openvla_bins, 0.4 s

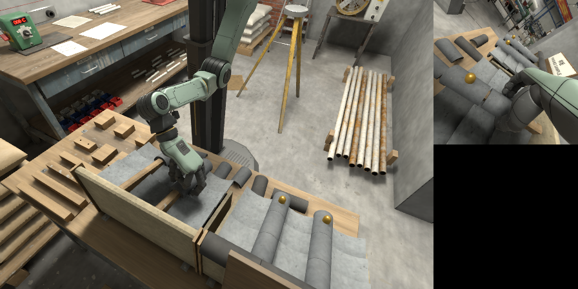R -102 123 727, -19 82 54, 87 40 -29, 60, tips 19 16 149, 31 95 150, 8 95 150, -13 49 76. Base. Camera 788, 3 -69 -72

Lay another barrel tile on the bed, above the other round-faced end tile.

141 98 120 132 131 127 151 127 124 128 128 132 128 128 132 128 128 128 129 128 128 128
